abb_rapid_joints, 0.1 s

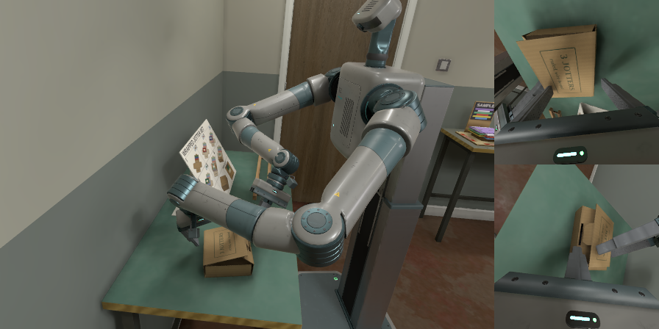R joints 69 2 -108 117 25 -76 27, 443 197 58, 44 44 -78, 86 5 51, 0. L joints 55 44 -63 89 -83 88 136, 557 221 65, -29 -44 -85, 94 5 -35, 122. Torso joints 778. Base. Camera 540 1001 670, -8 -91 -42, -100 6 5
T_ROB_R: MoveAbsJ [68.9,1.7,-107.6,116.8,24.7,-76.4,26.6], vmax, fine, tool0;
T_ROB_R: g_MoveTo 0.0;
T_ROB_L: MoveAbsJ [55.2,44.4,-63.2,88.8,-82.6,87.5,135.6], vmax, fine, tool0;
T_ROB_L: g_MoveTo 122.4;
Set_torso [778.0];
Set_base [0.0,0.0,0.0];

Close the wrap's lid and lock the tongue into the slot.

T_ROB_R: MoveAbsJ [68.6,1.6,-107.8,116.0,25.0,-75.6,26.3], vmax, fine, tool0;
T_ROB_L: MoveAbsJ [54.7,45.1,-63.1,90.2,-83.9,86.0,135.4], vmax, fine, tool0;
T_ROB_L: g_MoveTo 122.3;
